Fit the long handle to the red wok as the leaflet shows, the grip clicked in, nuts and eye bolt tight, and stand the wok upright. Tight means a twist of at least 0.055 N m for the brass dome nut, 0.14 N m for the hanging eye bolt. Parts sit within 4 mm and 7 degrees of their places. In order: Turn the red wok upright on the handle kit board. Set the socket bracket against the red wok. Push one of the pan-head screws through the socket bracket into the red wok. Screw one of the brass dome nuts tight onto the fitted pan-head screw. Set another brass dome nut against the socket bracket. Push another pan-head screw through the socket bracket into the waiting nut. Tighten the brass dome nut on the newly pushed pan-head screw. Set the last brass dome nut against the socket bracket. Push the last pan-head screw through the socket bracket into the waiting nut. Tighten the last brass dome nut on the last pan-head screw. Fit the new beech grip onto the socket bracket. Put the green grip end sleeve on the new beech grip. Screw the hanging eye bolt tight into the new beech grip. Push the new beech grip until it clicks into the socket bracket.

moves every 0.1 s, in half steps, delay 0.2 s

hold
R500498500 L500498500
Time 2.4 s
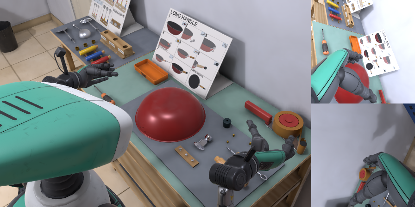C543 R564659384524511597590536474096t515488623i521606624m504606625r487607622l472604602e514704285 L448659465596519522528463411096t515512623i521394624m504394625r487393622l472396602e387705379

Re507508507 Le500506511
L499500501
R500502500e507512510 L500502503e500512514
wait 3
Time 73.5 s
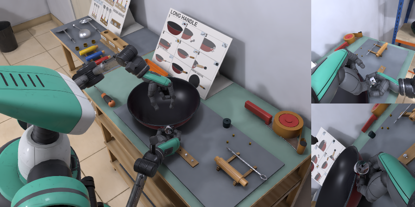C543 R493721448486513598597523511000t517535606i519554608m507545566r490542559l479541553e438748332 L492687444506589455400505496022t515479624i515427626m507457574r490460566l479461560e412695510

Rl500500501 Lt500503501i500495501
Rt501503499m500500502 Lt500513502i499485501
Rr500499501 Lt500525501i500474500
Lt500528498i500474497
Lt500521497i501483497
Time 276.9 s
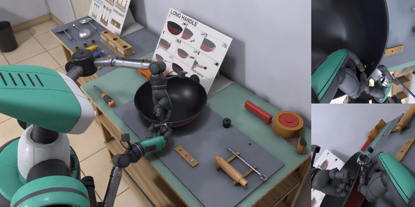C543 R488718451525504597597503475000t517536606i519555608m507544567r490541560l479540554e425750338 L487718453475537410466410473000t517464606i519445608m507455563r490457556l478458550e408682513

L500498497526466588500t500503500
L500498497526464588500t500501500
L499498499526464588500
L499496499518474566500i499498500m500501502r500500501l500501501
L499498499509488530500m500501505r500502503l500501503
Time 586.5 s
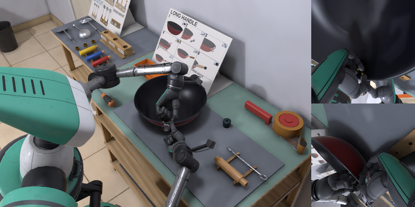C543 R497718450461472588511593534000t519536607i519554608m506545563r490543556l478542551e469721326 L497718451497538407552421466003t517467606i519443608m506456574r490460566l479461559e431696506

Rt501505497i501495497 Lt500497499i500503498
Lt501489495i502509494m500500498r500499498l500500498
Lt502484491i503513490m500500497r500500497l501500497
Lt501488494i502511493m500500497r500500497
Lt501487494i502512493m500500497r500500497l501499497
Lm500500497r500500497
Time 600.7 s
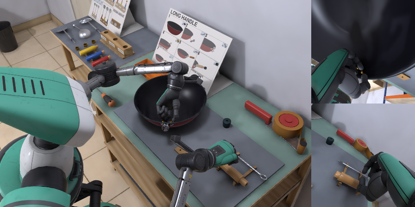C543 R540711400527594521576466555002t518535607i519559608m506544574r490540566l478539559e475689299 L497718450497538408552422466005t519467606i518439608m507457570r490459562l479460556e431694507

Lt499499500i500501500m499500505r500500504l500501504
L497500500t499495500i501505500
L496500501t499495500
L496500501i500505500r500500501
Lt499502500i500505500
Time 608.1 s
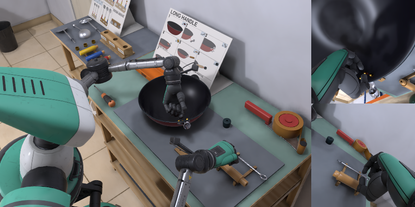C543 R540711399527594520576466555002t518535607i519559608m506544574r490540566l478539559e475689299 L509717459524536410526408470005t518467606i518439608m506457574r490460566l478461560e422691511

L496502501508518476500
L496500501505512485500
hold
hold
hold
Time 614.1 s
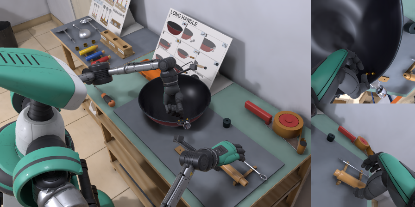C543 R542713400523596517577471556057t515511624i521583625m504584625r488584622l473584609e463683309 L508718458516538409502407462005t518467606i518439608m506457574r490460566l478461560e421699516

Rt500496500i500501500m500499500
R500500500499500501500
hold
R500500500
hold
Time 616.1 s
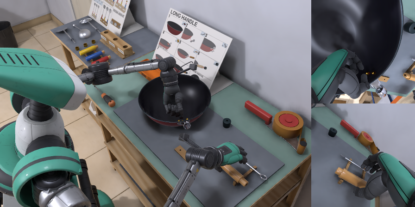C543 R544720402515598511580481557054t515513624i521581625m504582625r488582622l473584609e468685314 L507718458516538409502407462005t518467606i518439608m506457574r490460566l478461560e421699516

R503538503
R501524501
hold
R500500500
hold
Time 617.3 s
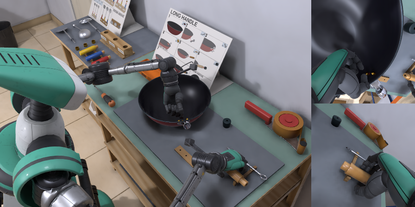C543 R546731404512599508581486557044t515517624i521576625m504577625r488577622l473580609e470689317 L508718458516538409502407462005t518467606i518439608m506457574r490460566l478461560e421699516

Rt500503500i500495500m500495500r500495500l500496500
Rt500504500i500495500m500495500r500495500l500496500
Ri500495500m500495500r500495500l500496500
Rt499504500i500495500m500495500r500495500l500496500
Rt499504500i500495500m500495500r500495500l500496500
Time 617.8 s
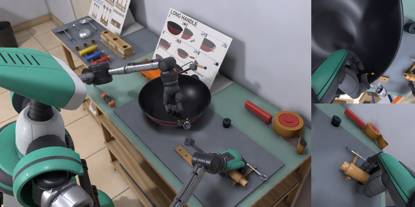C543 R546731404512599508581486557032t516522624i521569625m504569625r488570622l473574609e470689317 L508718458516538409502407462005t518467606i518439608m506457574r490460566l478461560e421699516

Rt500504500i500495500m499500500r500499500l500495500
Rt500504499i500497499m500499499r500498499l500493500
Rt502524492i499488495m500494497r500496499l500493500
Rt505540482i499479491m501488495r500494498
Rt506546476i499475489m501486495r501492498l501496499
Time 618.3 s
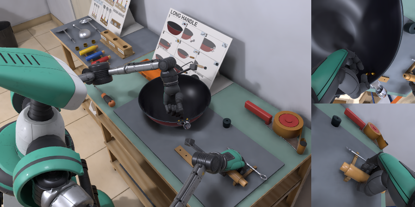C543 R546731404512599508581486557025t515525625i521564626m504566625r488566622l472567610e470689317 L508718458516537409502407462005t518467606i518439608m506457574r490460566l478461560e421699516

Rt504529484i500485494m500492497r501491497l503492498
Rt503522488i500482493m500494499l504491498
Ri499480492m500495499r500494498
Rt503523487i500479490m500494498
Rt504525486i501478490m500494498l505492498
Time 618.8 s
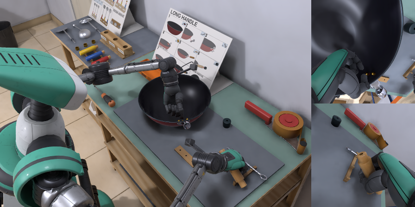C543 R546731404512599508581486558000t516548617i520555623m504553621r488560620l471565610e470689317 L508718458516538409502407462005t518467606i518439608m506457574r490460566l478461560e421699516

Rt502516492i499487495m500497499r500497499l503495499
R496502498t500503498i500498499m500501500r500499500l500499500
R494502497t500500499i499501500m500503500r500501500l499501500
Rt500499500i499502500m500503500r500502500l500501500
Rt500499500i499502500m500503500r500502500l500501500
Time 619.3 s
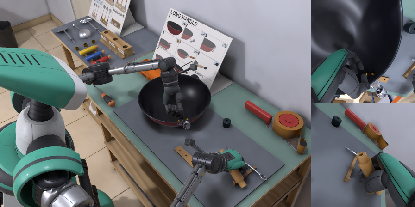C543 R546731404512599508580486558000t516546619i521554624m504550621r488560620l471566610e470689317 L508718458516537409502407462005t518467606i518439608m506457574r490460566l478461560e421699516

Rt500498500i500502499m500503500r500502500l500501500
Rt500497500i500503500m500504500r500503500l500502500
Ri500502500r500503499
Rt500499500l500501500
R500498500r500501500
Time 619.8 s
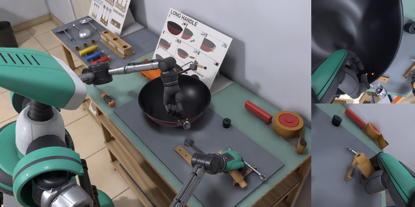C543 R546732403512599508581486557000t516543619i520559623m504556621r488564621l470570610e470689317 L508718458516538409502407462005t518467606i518439608m506457574r490460566l478461560e421699516

Rr500499500
hold
Rr500499500l500499500
hold
hold
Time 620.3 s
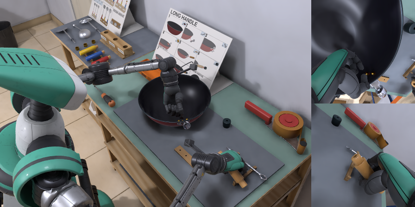C543 R546732403512599508581486557002t516542619i520559624m504557621r488565620l470570610e470689317 L508718458516538409502407462005t518467606i518439608m506457574r490460566l478461560e421699516

R499498501
hold
Rt500501500
hold
hold
Rt499492502i500505501m500506502r500504501l501503500
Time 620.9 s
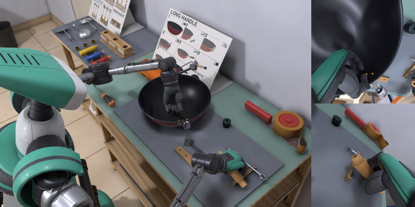C543 R546732404512599508581486557002t516542619i520559624m504557621r488565620l470570610e470689317 L508718458516538409502407462005t518467606i518439608m506457574r490460566l478461560e421699516

Rt499480504i501513501m500514503r500511501l501508499
Rt499475504i501517501m500518503r500514501l502511499
Rt500482503i501513501m500515502
Rr500504500l501504500
Rt500497501
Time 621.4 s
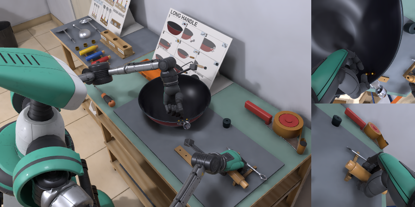C543 R546732404512599508581486557031t515525623i521571625m504570624r488575621l471577609e470689317 L508718458516538409502407462005t518467606i518439608m506457574r490460566l478461560e421699516

Ri500501500
Rt500499500
hold
hold
hold
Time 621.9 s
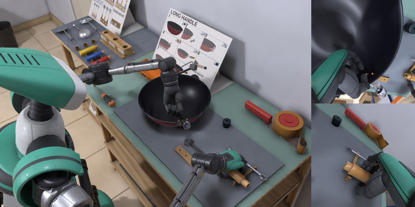C543 R546732404512599508581486557047t515516624i521578625m504578625r488579621l472581609e470689317 L508718458516538409502407462005t518467606i518439608m506457574r490460566l478461560e421699516

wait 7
R506490495t500504500i500496500m500496500r500496500l500495500
R510482490t500505500i500495500r500495500
R506484492i500495500m500496500r500495500l500495500
R502494496t500504500i500495500m500496500r500495500l500495500
Rt500504500i500495500m500496500r500495500l500495500
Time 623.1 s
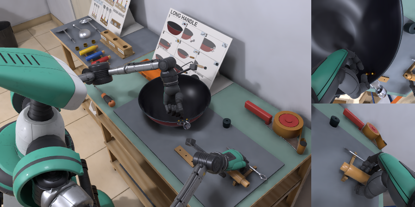C543 R547729402512599508581486557041t515519624i521574625m504575625r488575622l472577609e470689317 L508718458516538409502407462005t518467606i518439608m506457574r490460566l478461560e421699516

Ri500495500m500496500r500495500l500495500
Rt500504500i500495500m500496500r500495500l500495500
Rt500504500i500495500m500496500r500495500l500495500
Rt500504500i500495500m500496500r500495500l500495500
Rt500499500i500500499m500496500r500501500l500495500
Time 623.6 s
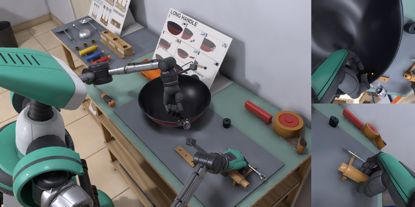C543 R547729402512599508581486557029t515524624i521567626m504568625r488567622l472568609e470688317 L508718458516538409502407462005t518467606i518439608m506457574r490460566l478461560e421699516

Ri500501500m500496501r500501500l500495500
Rt501506499i500496499m500499500r500499500l500497500
Rt501517496i500491498m500498498r500498499
Rt502525493i500486496m500495497r500497499
Rt502527491i499485495m500494497r500496499
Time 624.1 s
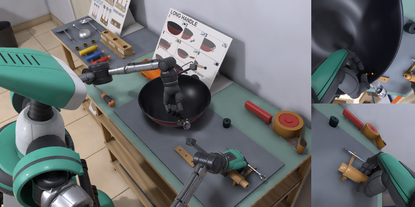C543 R547729402512599508581486557027t515523624i521565625m504566626r488566622l472562609e470688317 L508718458516538409502407462005t518467606i518439608m506457574r490460566l478461560e421699516

Rt502526492r500497499
R500496500t502525492m500493498
R500486500r501496499
R500474500r501497499
R499460501
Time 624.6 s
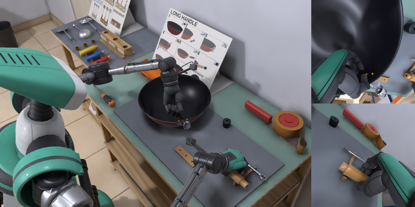C543 R547729402512599508581486557025t515526624i520565625m504566625r487566621l472562609e470688317 L508718458516538409502407462005t518467606i518439608m506457574r490460566l478461560e421699516

R499452501e503482500
R499468499
hold
hold
R500498500
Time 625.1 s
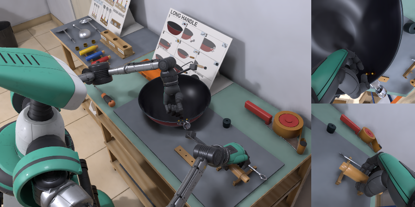C543 R547720402512599508581486557025t515526624i520565625m504566625r488565621l472562609e470685317 L508718458516537409502407462005t518467606i518439608m506457574r490460566l478461560e421699516

hold
hold
hold
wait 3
Rt500525492r500498500
hold
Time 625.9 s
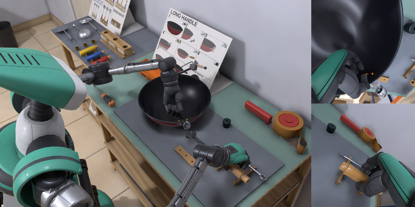C543 R547720402512599508581486557025t515526624i520565625m504566625r488565621l472562609e470685317 L508718458516538409502407462005t518467606i518439608m506457574r490460566l478461560e421699516

hold
R468480513492512494500
R438460525485522490500
R423448532482526487500
R423448532482528487500
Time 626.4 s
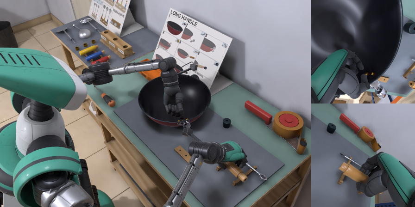C543 R543718404514599504584486553025t514526624i520565625m504566625r488566622l472562609e470685317 L508718458516538409502407462005t518467606i518439608m506457574r490460566l478461560e421699516

R425450532481528488500
R427452530481528488500
R430458533481526488500
R438464536483522488500e536476576
R456482544489514494500e529482569
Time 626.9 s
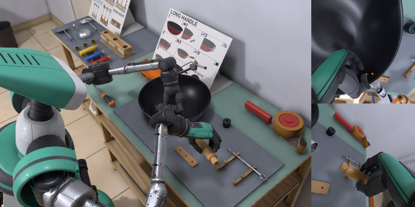C543 R522704412525595481593482532025t514526624i520565625m504566625r488566622l472562609e479681330 L508718458516538409502407462005t518467606i518439608m506457574r490460566l478461560e421699516

R473500547e521492560
R488506531497502500500
hold
hold
hold
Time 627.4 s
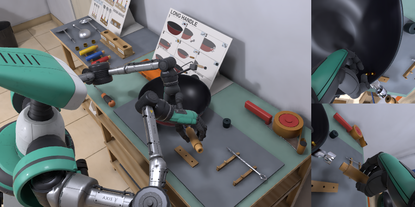C543 R516703420526593474595481527025t514526624i520565625m504566625r488566622l472562609e483678342 L508718458516537409502407462005t518467606i518439608m506457574r490460566l478461560e421699516

R498502510504498502500
R498506518506496503500
R497508520506496503500
R497508520507496502500
hold
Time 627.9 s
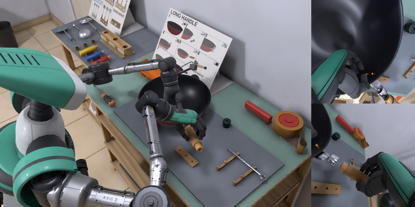C543 R516704423525594477594482528025t514526624i520565625m504566625r488566622l472562609e483679342 L508718458516538409502407462005t518467606i518439608m506457574r490460566l478461560e421699516

R498500504
hold
hold
R497500503
R497502506
R498502507
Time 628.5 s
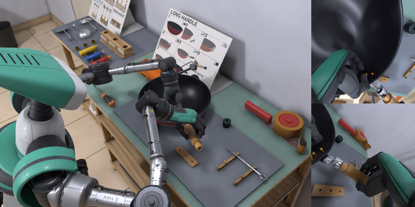C543 R515705425525595480594481529025t514526624i520565625m504566625r488566622l472562609e484680344 L508718458516538409502407462005t518467606i518439608m506457574r490460566l478461560e421699516

R500502508
R498502510t502524492m501492496r500497499
R495502510
hold
hold
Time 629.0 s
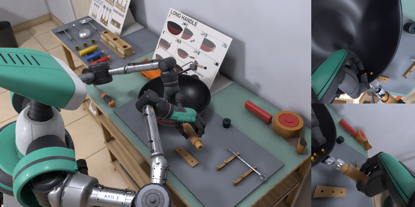C543 R515705427525595480594481528025t513526624i520565625m504566625r488567622l472562609e484680345 L508718458516538409502407462005t518467606i518439608m506457574r490460566l478461560e421699516

R500498500
hold
hold
hold
hold
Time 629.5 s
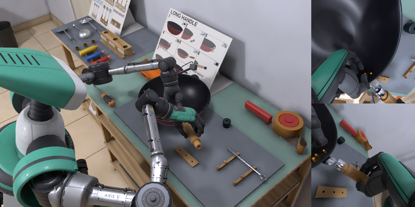C543 R515706427525595480594481529025t514526624i520565625m504565624r488566621l472562609e484680346 L508718458516538409502407462005t518467606i518439608m506457574r490460566l478461560e421699516

hold
Rt503525492m500493498
hold
hold
hold
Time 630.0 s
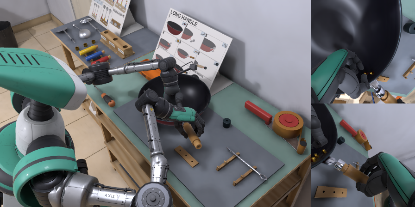C543 R515706427525595480594481529025t515526624i520565625m504566625r488566621l472562609e484680346 L508718458516538409502407462005t518467606i518439608m506457574r490460566l478461560e421699516

L499508487500502494500
L498516477502504490500
L498516477503502492500
L501508483
L500504489
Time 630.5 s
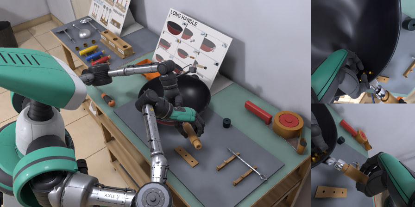C543 R515706427525595480594481529025t515526624i520565625m504565625r488566621l472562609e484680346 L507720455516538409497408462005t518467606i518439608m506457574r490460566l478461560e421700516

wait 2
Li499500501
Rt502528491i500484495m501492497 Lt500498501i500502501
Rt502530490i500483495 L501500499t499495501i500504501
Rt502530489m500492496 Li500504500
Li501505500
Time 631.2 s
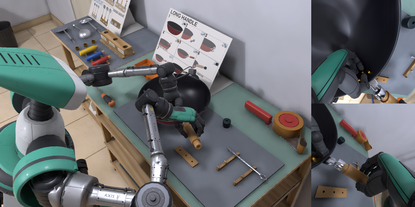C543 R515706428525595480594481529025t515526624i521565625m504565625r488566621l472562609e484680346 L508721454517538409497408461003t518466606i518440608m506457574r490460566l478461560e421701515

Lt500503499i500505500
Lt500500498i500502499
Lt501493495i501507496m500500498r500499498l501499498
Lt501495497i501503497m500500497r500500497
Lt501495498i501504498m500500497l501500497
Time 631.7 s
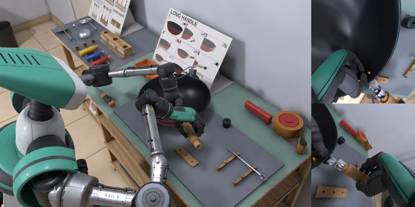C543 R515706427525595480594481529024t515526624i521565626m504566625r488566621l472562609e484681346 L508721454517538409497408461000t517465606i519445608m506457574r490460566l478461560e421701515

Lt501495498i501505497m500500497r500500497l500500498
Lt501494498i501506497l500500498
Li501507496m500500498r500499498
Lt501493497l500499499
R498500504 Lt501492497i502508496m500500498r500499498
R497502508
R497502511i499482494 Lt501491496i502510495l501500499
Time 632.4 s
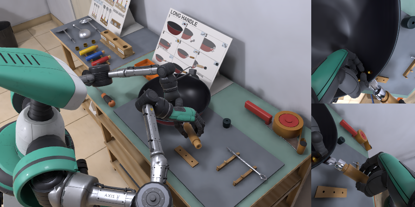C543 R515706427525595480594481529024t515526624i521565626m504566625r488566621l472562609e484680346 L508721454517538409497408461000t517464606i519444607m506457569r490459561l478460555e421701515

R498502510 Lt501490495i501511494m500499499
R498502510
R497504514 Lt501489494i500512492r500499499l500500499
R495506515
R494506517 L500500497499502499500t501488493i500513491m500500499r500499498
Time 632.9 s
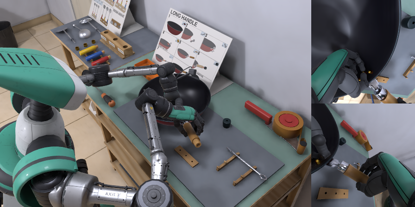C543 R515706429525595479594481528024t514526624i521565626m504566625r487566621l472562609e485681348 L508721454517538409497408461000t518463606i521445608m506456567r490459560l479460554e421701515

hold
R495504510501498501500t507529490m501491497r500496499 Lt502487493i501514491m500500498l500499499
hold
Lt503486492i502515490r500500499l500499499
Rt508529490
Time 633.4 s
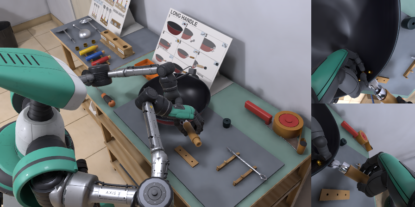C543 R514706431525595479594481527024t511526624i521565626m504566625r487567622l472562609e485681350 L508721455517538409496408461000t517463606i520444608m506456565r490458558l478459553e421701515

R495504510 Lt504484491i504516489m500500499r500499499l500500499
R495504513t509530490
R494504514
R494506514
R494506514
R494506517
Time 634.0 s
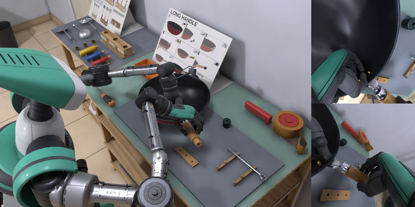C543 R514707431525595479594481527024t511526624i521565626m504566625r487567622l472562609e485681351 L508721455517538409496408461000t517463606i519445607m506456564r490457557l478459552e420701515

R494506517t511530489i499482493
hold
hold
hold
Rt513543480i500476490m501489495r500495499 Lt505479487i505521485
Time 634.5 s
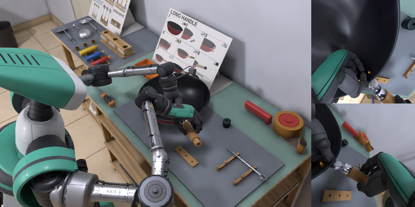C543 R514707433525595479594481528024t511526624i520564625m504565625r487566621l472562609e485681352 L508721455517538409496408461000t517463606i519445607m506456564r490457557l478459552e420701515

Rt513547475i500473488m501487494 Lt505478486i505521484l501500500
Rt514549474i500471487m500485494r500494499l500498500
Ri500470487 Lt505477485i505522483
hold
R495506510t513549473r501494498 L500498489t505476484i506523482
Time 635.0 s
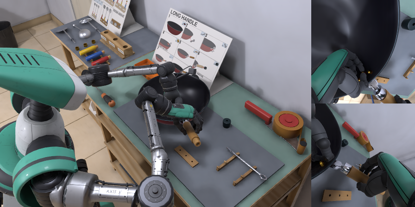C543 R514707433525595479594481528023t513526624i522564625m504565624r486566622l472562609e485681352 L508721455517538409496408461000t517463606i519445607m506456564r490457557l478459552e420701515

R495506513
R495508513l500498499 Lt505475483i506523481
R495508515
R495508515t509549473i499471487m502486495r502493498l501498500 Lt505475482i506524480
R494510517
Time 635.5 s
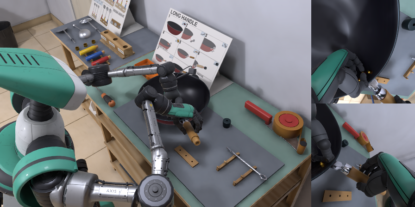C543 R514707433525595479594481528023t513526624i521564626m503565624r486565622l472560609e485681352 L508721455517538409497408461000t517463607i519444607m506456564r490457557l478458552e421701515

hold
R494508514
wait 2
R496506507
R497504500
R497502494
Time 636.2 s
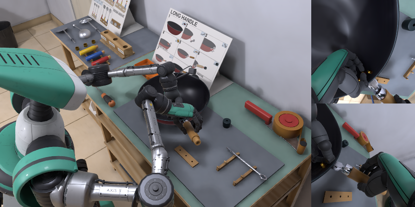C543 R514707434525594479594481527023t510526624i521564626m504565625r487566622l471560609e485681353 L508721455517538409497408460000t517463607i519444607m506456564r490457557l478458552e420701515

R497500491e498494486
R500498489
R502496487
R502498490
R502498493t508549473l499500500
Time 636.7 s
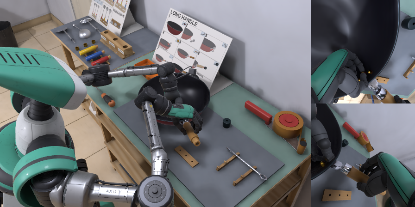C543 R514707432525595480594481529023t513526624i521564626m505565625r488565622l473559609e485681350 L508721454516538409496408461000t517463607i519445608m506456564r490457557l478458552e421701515

hold
hold
R501500499 Lt503486492i503514491
R500500500 Lt500500499i500501500
R500500503t507549474 Lt500501500i500499500
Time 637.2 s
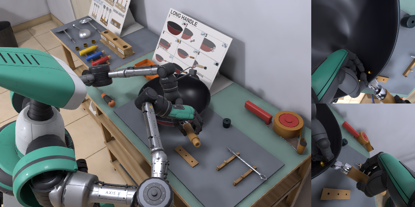C543 R514707431525595480594482529023t513526624i521564626m505565625r488565622l473559609e485681349 L508721453516538409496408461000t517463607i519445608m506456563r490457557l478458552e421701515

R500502503 Lt500502500i500498500
Lt500503500i500497499
L500500503t500503500i500497500
L495490518t500503500i499495500m500501504r500501502l500501501
L493478537m500501507r500502506l501503503
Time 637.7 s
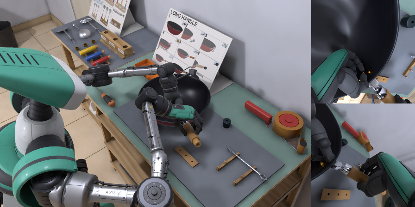C543 R514707431525595480594481528023t512526624i521564626m505565625r488565622l472559609e485681350 L508721454516538409496408461001t517465607i519443608m506456563r490457557l478458552e421701515

L490458548m500501507r500501504l500502505
L490442551t501500500m500500506r500503504l500500504
L492428541m500500502r500502503l500500503
L496420528i500501500m500500502r500501503l501501502
L498414516m500499502r500500502l501501502
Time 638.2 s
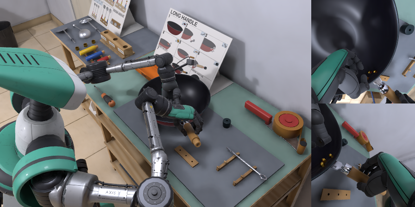C543 R514707431525595480594481528023t512526624i521564626m505565625r488565622l472560609e485681350 L506713463516538409496408461006t517468607i518438608m506457571r490459562l478461556e419698518

L498416507r500500502
L498448504r500499502
L499482501l500499501
L500498500
Rt507549474
